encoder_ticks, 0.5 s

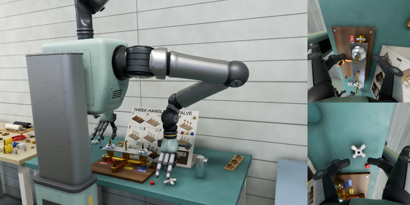R joints 78 64 -123 140 -65 -34 -24, 228 -274 65, -5 -1 -100, -100 -7 5, 39, tips 0 -29 129, 23 102 130, 0 27 130, -23 103 129. L joints 97 34 -119 129 -64 0 -3, 323 137 138, -19 -4 -98, 98 -7 -18, 63, tips 0 42 142, 23 -95 135, 0 -38 138, -23 -92 138. Torso joints 823. Base. Camera -732 -697 545, 88 45 -17, 45 -89 -4
2930,2773,650,3646,1313,1657,1775,39,0,-29,129,23,102,130,0,27,130,-23,103,129,3147,2439,699,3514,1315,2045,2012,63,0,42,142,23,-95,135,0,-38,138,-23,-92,138,823,0,0,2048

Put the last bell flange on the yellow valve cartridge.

2929,2772,650,3645,1314,1657,1774,39,0,-29,129,23,103,129,0,27,130,-23,103,129,3157,2606,641,3424,1307,2029,1633,64,0,42,140,23,-102,129,0,-40,141,-23,-102,130,824,0,0,2048
